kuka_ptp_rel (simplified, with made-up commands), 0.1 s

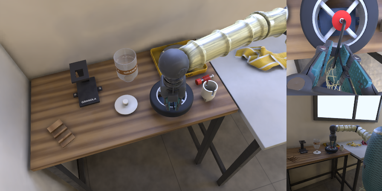R joints 122 81 66 133 97 97 124, 497 -393 912, -2 -8 -100, -95 -30 4, 20. Torso joints 519. Camera 395 43 1612, 26 -51 -82, -92 -38 -6

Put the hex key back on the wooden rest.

PTP_REL {A1 -1.13, A2 -2.75, A3 -0.33, A4 -2.70, A5 3.12, A6 3.52, A7 0.34}
